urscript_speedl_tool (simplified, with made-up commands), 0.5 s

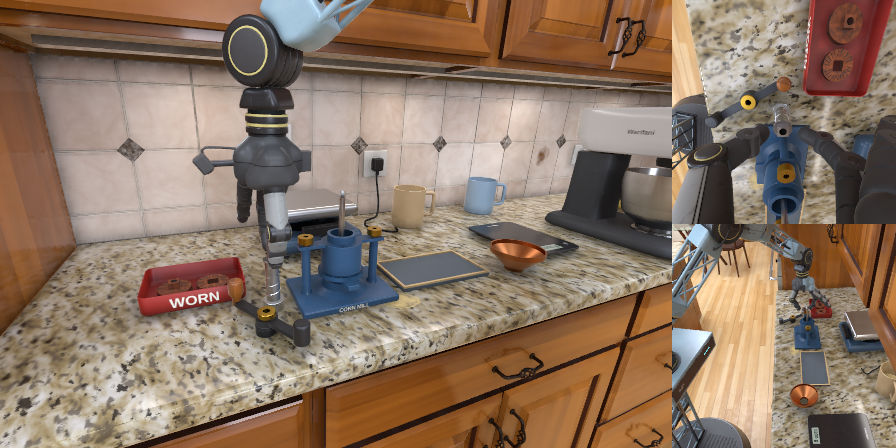R -102 203 498, -2 100 5, -36 -5 93, 38, tips 0 -32 176, 30 123 159, 0 30 178, -30 125 157. Camera 1234, 0 31 95, 100 -2 0

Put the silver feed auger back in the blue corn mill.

speedl(in_tool([-0.001, -0.002, 0.052, 0.00, 0.00, 0.00]), a=5)
rq_move(190)
set_thumb([0.000, 0.000, 0.000])
set_index([0.000, 0.000, 0.000])
set_middle([0.000, 0.000, 0.000])
set_ring([0.000, 0.000, 0.000])
